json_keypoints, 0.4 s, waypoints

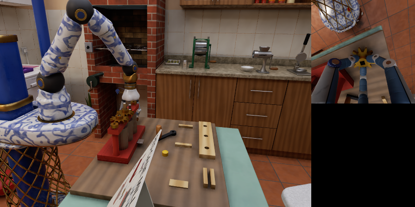R 372 165 57, 1 0 -100, 80 60 0, 22, tips 0 -20 146, 15 9 146, -18 11 146. Base. Camera 688 -783 496, -18 92 -35, 98 20 1
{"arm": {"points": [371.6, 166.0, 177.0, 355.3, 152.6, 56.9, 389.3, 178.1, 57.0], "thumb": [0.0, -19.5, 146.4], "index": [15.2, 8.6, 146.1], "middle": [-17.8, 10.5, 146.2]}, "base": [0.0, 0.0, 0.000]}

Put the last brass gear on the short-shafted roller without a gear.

{"arm": {"points": [375.2, 155.7, 271.4, 365.4, 145.9, 151.5, 385.5, 164.5, 151.4], "thumb": [0.0, -6.0, 139.9], "index": [-0.8, 0.1, 137.2], "middle": [-1.8, -1.0, 137.2]}, "base": [0.1, -0.2, 0.000]}
